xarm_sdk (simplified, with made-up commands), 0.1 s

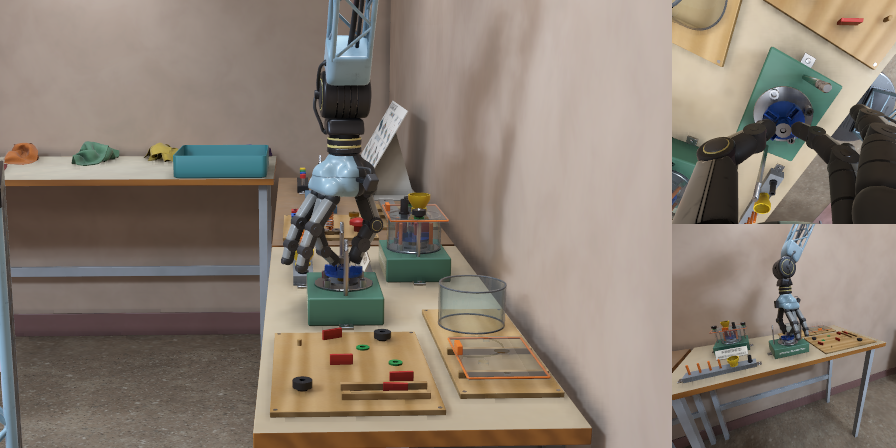R 530 -101 101, 0 -1 -100, -99 -14 0, 20, tips 0 -23 176, 30 94 176, 0 20 178, -30 94 176. Camera 5 -1648 484, 31 93 -20, 95 -31 0
arm.set_servo_cartesian([530.4, -101.3, 100.6, 179.8, -0.4, -81.9])
arm.set_gripper_position(111)
arm.move_thumb(0.0, -23.2, 175.9)
arm.move_index(30.3, 94.3, 176.2)
arm.move_middle(0.0, 20.0, 178.1)
arm.move_ring(-30.3, 94.5, 176.4)

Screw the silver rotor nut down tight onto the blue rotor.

arm.set_servo_cartesian([530.5, -101.3, 101.5, 179.4, -0.1, -56.9])
arm.set_gripper_position(137)
arm.move_thumb(0.0, -26.2, 175.9)
arm.move_index(30.3, 94.1, 175.8)
arm.move_middle(0.0, 23.0, 178.1)
arm.move_ring(-30.3, 94.1, 176.6)
